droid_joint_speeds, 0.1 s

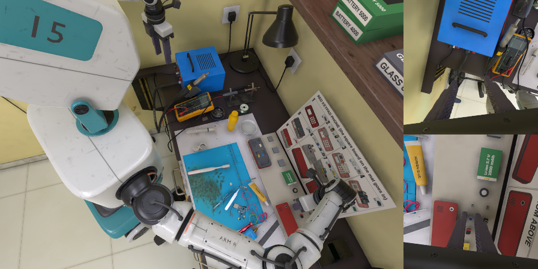R joints 83 69 -96 70 93 -80 -64, 464 -537 28, -3 2 -100, 90 -43 -3, 18. L joints 126 53 -109 106 113 -94 50, 423 259 250, 0 0 -100, 0 -100 0, 60. Torso joints 303. Base. Camera 82 -364 898, 31 33 -89, 75 -66 2

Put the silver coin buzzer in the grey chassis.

[0.00, 0.00, 0.00, 0.00, 0.00, 0.00, 0.00, 0.86, 0.00, 0.00, 0.00, 0.00, 0.00, 0.00, 0.00, 0.53, 0.000, 0.000, 0.000, 0.00]
